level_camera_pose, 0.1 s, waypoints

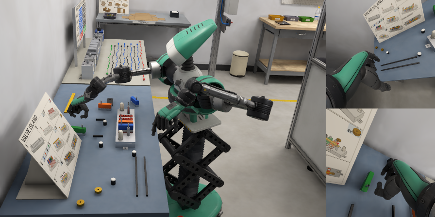R -379 816 1507, 0 100 -1, -98 0 18, 12, tips 17 27 106, 17 66 108, 6 43 74, -10 40 66, -21 40 59. L 53 676 1184, 0 100 0, 91 0 41, 59, tips 15 3 125, 15 -97 125, 6 -44 74, -10 -40 66, -21 -39 59. Base. Camera 897, 3 44 90, 100 -7 0
R405704627500600499402500518012t500500500i500500500m500500500r500500500l500500500 L513669546500600500591500541059t500500500i500500500m500500500r500500500l500500500 B500500500

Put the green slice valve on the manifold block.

R405704627500600499402500518013i501500500r500499500 Li500500501r500500498 B506509524
